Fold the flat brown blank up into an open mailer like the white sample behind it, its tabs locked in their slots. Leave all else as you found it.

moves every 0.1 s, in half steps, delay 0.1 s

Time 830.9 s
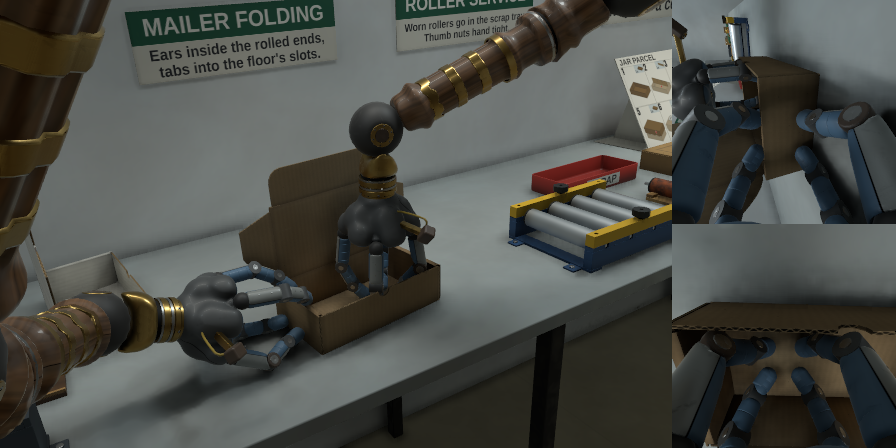C523 R508619456498600503401498514033t500473679i528502679m500526679r474500679e602503459 L471613432576534555521567429050t500533679i538494680m506463680r467500679e439541304

Ri508491504 L504472499496502508500i490512495m487508496
L503480498m492504497
Rt500498502i507494504 L503492500498500501500i499502499m498500499r501498499
Ri507496504 L503498500i503499501m500495501
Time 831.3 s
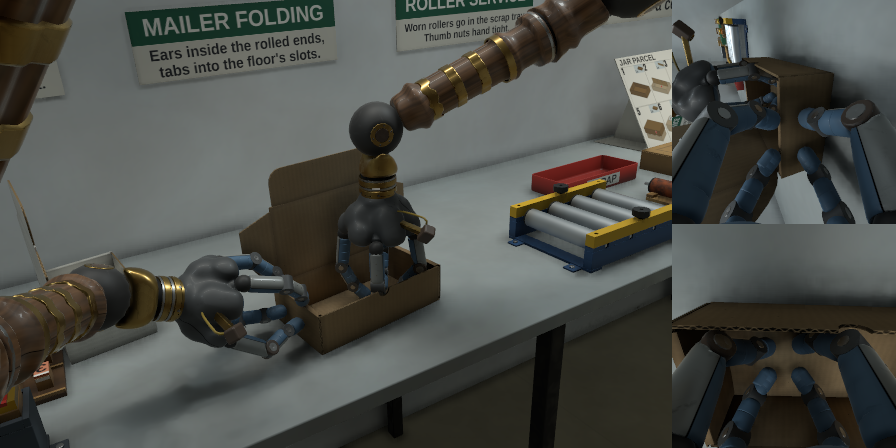C523 R508619456498600503401498514033t500474679i529496679m500526679r474500679e602503459 L471608432575539553518566427043t500536679i527508676m491473676r464501679e436538301

Ri507497504 Li505497502m508493503
Ri507498504 Li507493503m509494503
Ri507499504 Li506493502
Ri506500504 L500500500
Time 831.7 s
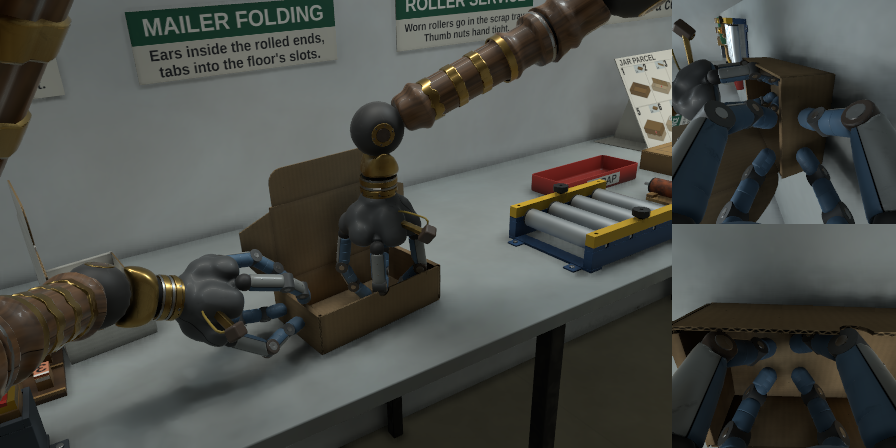C523 R508619456498600503401498514032t500474679i528494679m500526679r474500679e603503459 L471608432575539553518565426049t500535679i531505677m497467678r465500678e436538301

Ri506501504 Lm501499500
Ri506502504 L500500500r500501500
Rt500496501
Ri506503504
Ri506504504
R506514501504502502500i506505504 L498492497498500504500t500501500i502500500m500498500r499500500
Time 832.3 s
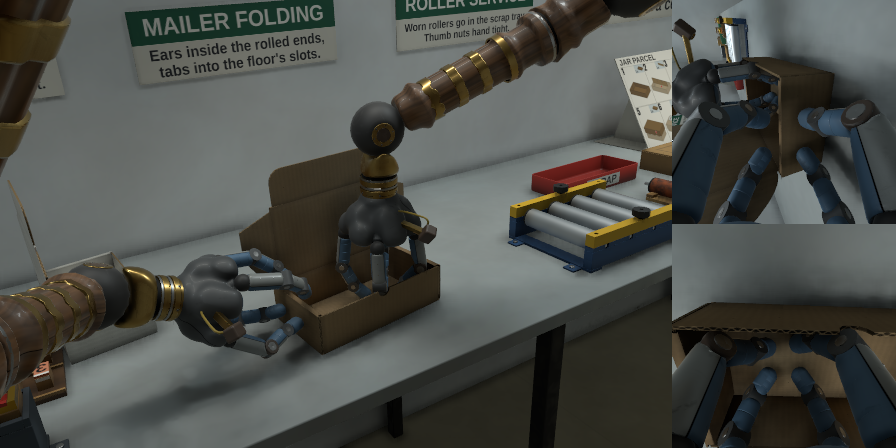C523 R508619456498600503401497514033t500474679i527494679m500526679r474500679e603503459 L471608432575539553518565427051t500535679i535500678m500465679r465500678e436538301

R507494502504506502500i506506504 L491476487494500509500e468474486
R507462502506508501500i506507504 L485462479493500510500t500503500i503500500m500497500r497500500e455462476
R503422498t500501500i502506501 L485458476492500513500t500502500
R511402495501500502500t500501499i497501497m500501500r499500500e529452523 L488460474492500513500t500503500i503500500m500497500r497500500
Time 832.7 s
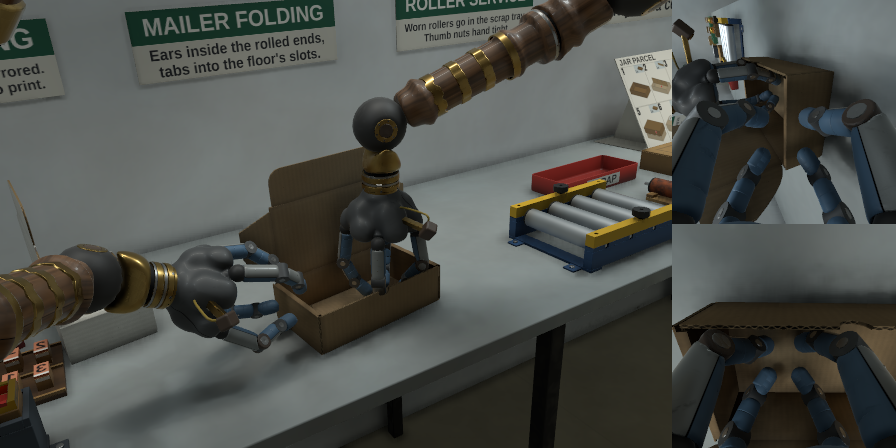C523 R508616457497600504401497517036t500471680i532500683m500526679r474500679e605501460 L468604430573545552515563424054t500537679i537500678m500463679r463500678e430533296

R523410498498500507500t500501499i496499496e544454520 L491462474492502513500
R537428503494500509500t500498499i500498497m500504500r496500500 L492466479491502511500t500503500i503500500m500497500r497500500
R548444507494500512500 L494470482491500511500
R551454509493500515500t500496500i504499500m500505500r495500500 L496474481492500513500t500503500i503500500m500497500r497500500
